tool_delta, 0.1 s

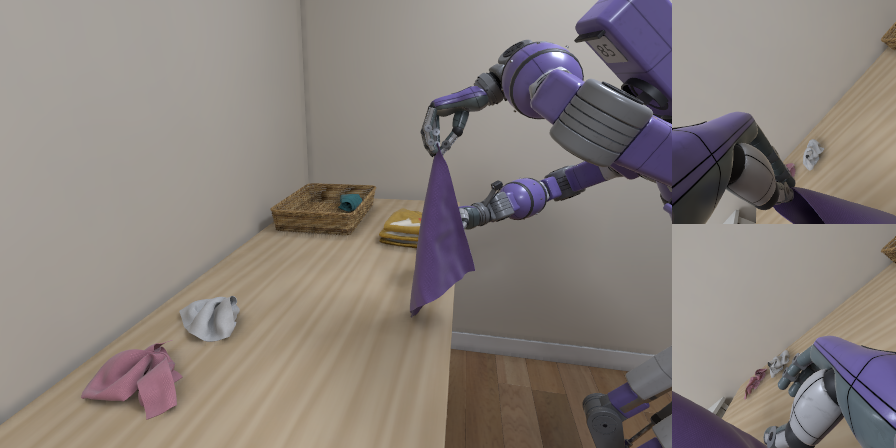R 264 367 1072, -43 18 -89, -90 0 44, 44, tips 14 17 124, 21 76 125, 4 76 125, -12 77 122. L 200 140 911, -32 93 -17, 91 25 -33, 0, tips 10 -38 124, 18 -46 124, 5 -50 126, -13 -47 122. Base. Camera 1333, -1 30 95, 100 3 0

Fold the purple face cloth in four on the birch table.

R500500500500500500501t500500500i500500500m500500500r500500500 L500500500500500500501t507475490i502510496m500509495 B500500500
